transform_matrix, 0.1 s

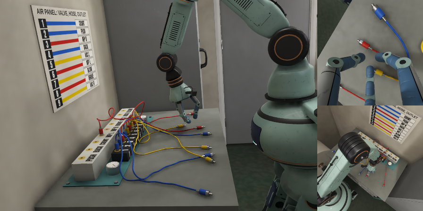R 340 -116 902, -27 -7 -96, 93 23 -28, 24, tips 0 -20 146, 17 10 146, -18 10 147. Base. Camera 253 1000 1271, 18 -95 -26, -98 -16 -11
matrix: -0.240 0.932 -0.272 0.340 0.971 0.231 -0.066 -0.116 0.001 -0.280 -0.960 0.902; gripper: 0.024; thumb: 0.000 -0.020 0.146; index: 0.017 0.010 0.146; middle: -0.018 0.010 0.147
base: 0.000 0.000 0.000

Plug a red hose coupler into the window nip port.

matrix: -0.257 0.928 -0.271 0.318 0.966 0.247 -0.071 -0.112 0.001 -0.280 -0.960 0.882; index: 0.018 0.011 0.146
